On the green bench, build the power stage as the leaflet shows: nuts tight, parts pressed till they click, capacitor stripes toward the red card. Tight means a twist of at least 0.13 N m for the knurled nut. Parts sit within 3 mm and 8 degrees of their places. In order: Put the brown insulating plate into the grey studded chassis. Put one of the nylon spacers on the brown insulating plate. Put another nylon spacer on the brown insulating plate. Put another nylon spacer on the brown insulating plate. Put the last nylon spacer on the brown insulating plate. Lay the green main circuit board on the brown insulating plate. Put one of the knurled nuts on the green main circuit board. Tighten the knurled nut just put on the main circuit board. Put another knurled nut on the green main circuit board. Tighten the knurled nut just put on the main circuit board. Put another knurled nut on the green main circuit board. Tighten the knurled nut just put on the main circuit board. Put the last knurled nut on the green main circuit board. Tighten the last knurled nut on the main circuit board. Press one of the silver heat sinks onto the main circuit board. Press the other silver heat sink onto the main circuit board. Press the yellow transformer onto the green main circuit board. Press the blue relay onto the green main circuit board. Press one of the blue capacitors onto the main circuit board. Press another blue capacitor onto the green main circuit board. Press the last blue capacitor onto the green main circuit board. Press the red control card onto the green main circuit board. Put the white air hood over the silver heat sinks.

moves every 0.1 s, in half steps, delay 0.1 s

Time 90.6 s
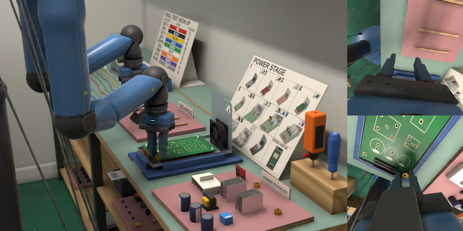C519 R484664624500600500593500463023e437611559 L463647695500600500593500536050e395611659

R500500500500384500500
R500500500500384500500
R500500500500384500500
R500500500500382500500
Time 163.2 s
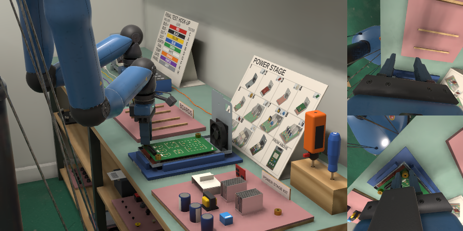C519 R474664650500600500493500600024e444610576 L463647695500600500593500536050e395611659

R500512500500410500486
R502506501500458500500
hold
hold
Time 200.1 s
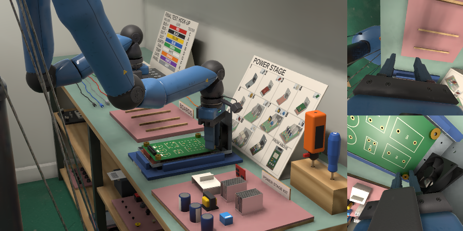C519 R525666640499600500540501592018e466602587 L463647695500600500593500536050e395611659

hold
R500500500501512498500
R500500500501554498500
R500500500500596500500
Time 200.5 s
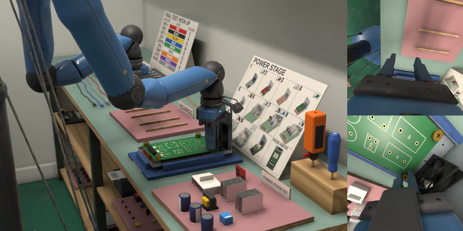C519 R525666640500600500548500588017e466603586 L463647695500600500593500536050e395611659

R501500498500614500500
R501500498500616500500
R501500498500616500500
R500500500500616500500
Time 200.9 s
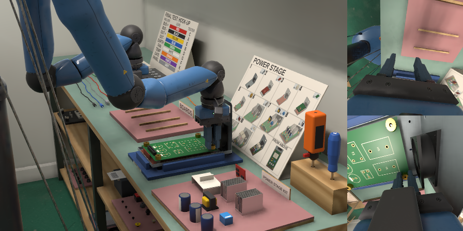C519 R525666640500600500600500510017e466603586 L463647695500600500593500536050e395611659

R500500500500616500500
R498500499500618500500
R498500499500618500500
R498500499500616500500
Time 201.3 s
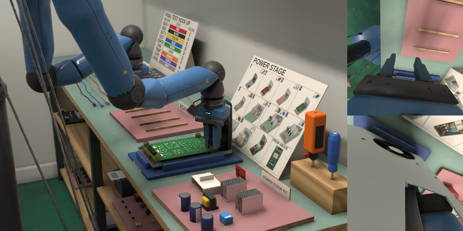C519 R525666640500600500577500436017e466603586 L463647695500600500593500536050e395611659

R498500499500616500500
R498500499499616502500
R498500499499616502500
R497500500500616500500
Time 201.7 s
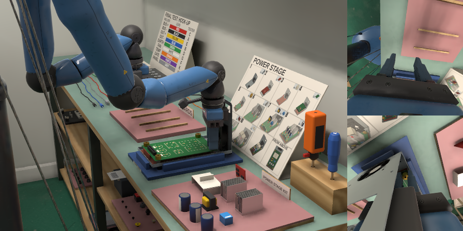C519 R525666640500600500498500400017e466603586 L463647695500600500593500536050e395611659

R497500500500616500500
R497500500500616500500
R499500502500616500500
R499500502500604500500
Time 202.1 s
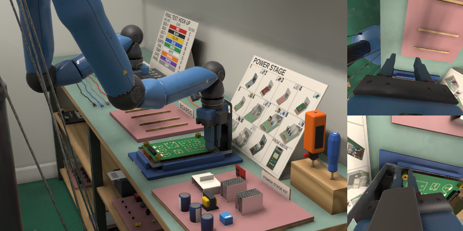C519 R525666640500600500415500448017e466603586 L463647695500600500593500536050e395611659

R499500502500562500500
hold
hold
R499500502500500500510
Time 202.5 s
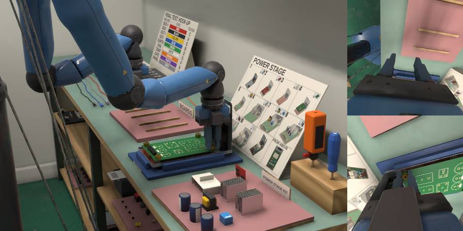C519 R525666640500600500404500473017e466603586 L463647695500600500593500536050e395611659

R499500502500500500506
hold
hold
hold
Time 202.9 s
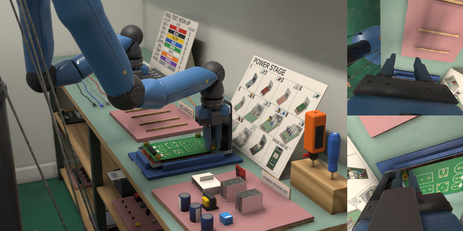C519 R525666640500600500404500474023e466603586 L463647695500600500593500536050e395611659

R500494500500468500500
R497486498500420500500
R496488499500392500500
R497494500500384500500
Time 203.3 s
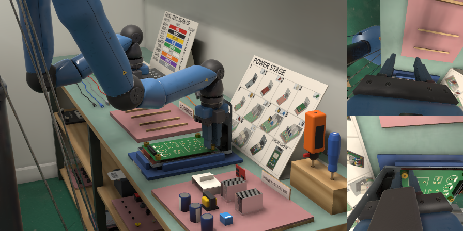C519 R524664640500600500422500438023e465603586 L463647695500600500593500536050e395611659

R500498500500384500500
R500500500500384500500
R500500500500384500500
R498500499500384500500
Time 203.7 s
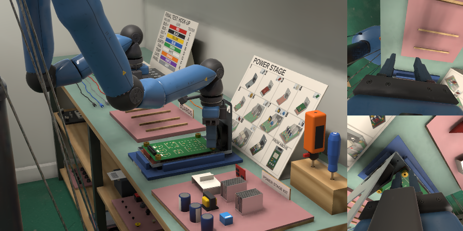C519 R524664640500600500499500400023e465603586 L463647695500600500593500536050e395611659

R498500499500384500500
R500500500500384500500
R500500500500384500500
R500498500500384500500
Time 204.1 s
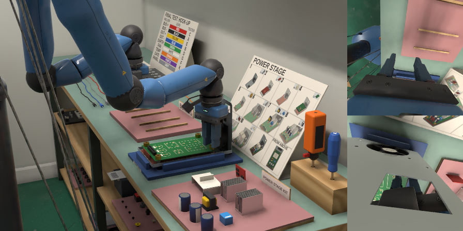C519 R524664640500600500578500437023e465603586 L463647695500600500593500536050e395611659

R500498500500384500500
R500500500500384500500
R500500500500384500500
R500500500500384500500
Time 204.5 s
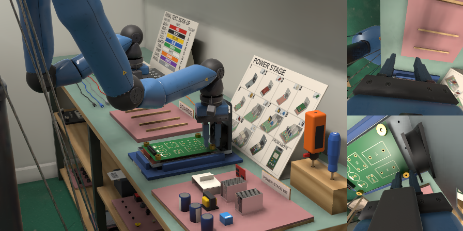C519 R524664640500600500598500522023e465603586 L463647695500600500593500536050e395611659

R500504500500384500500
R504510501500386500486
R504510501500414500500
R502504501501462498500
